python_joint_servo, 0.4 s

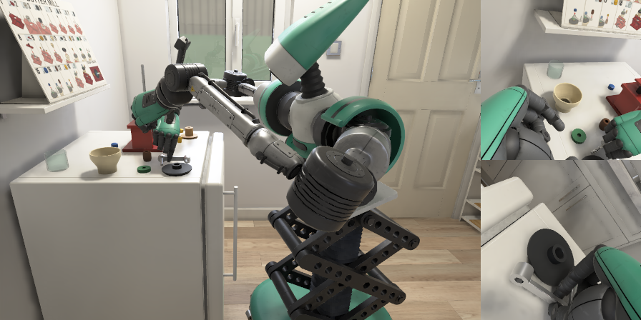R joints -46 109 70 117 119 -57 -50, 497 -178 875, 18 -1 -98, 10 100 1, 0, tips 15 39 124, 16 55 125, 7 44 69, -10 40 62, -21 39 56. L joints 107 50 -65 111 98 -56 64, 525 -2 1035, -23 -72 -66, -96 28 3, 20, tips 15 -22 124, 15 -72 125, 7 -43 75, -10 -40 66, -22 -39 60. Torso joints 116. Base. Camera 539 794 1219, -25 -90 -35, -96 27 2
right.servo_j([-0.803, 1.900, 1.221, 2.034, 2.080, -0.990, -0.867])
right.gripper.move(0.000)
right.move_thumb(0.015, 0.039, 0.124)
right.move_index(0.016, 0.055, 0.125)
right.move_middle(0.007, 0.044, 0.069)
right.move_ring(-0.010, 0.040, 0.062)
right.move_little(-0.021, 0.039, 0.056)
left.servo_j([1.870, 0.877, -1.141, 1.931, 1.717, -0.971, 1.114])
left.gripper.move(0.020)
left.move_thumb(0.015, -0.022, 0.124)
left.move_index(0.015, -0.072, 0.125)
left.move_middle(0.007, -0.043, 0.075)
left.move_ring(-0.010, -0.040, 0.066)
left.move_little(-0.022, -0.039, 0.060)
torso.move(0.116)
base.move(0.000, 0.000, 0.000)

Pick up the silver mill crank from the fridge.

right.servo_j([-0.769, 1.902, 1.238, 2.020, 2.108, -1.032, -0.860])
right.move_thumb(0.016, 0.051, 0.120)
right.move_index(0.018, 0.044, 0.121)
right.move_middle(0.007, 0.044, 0.065)
right.move_ring(-0.010, 0.041, 0.058)
right.move_little(-0.021, 0.040, 0.053)
left.move_index(0.015, -0.071, 0.125)
left.move_ring(-0.010, -0.041, 0.065)
left.move_little(-0.021, -0.039, 0.059)
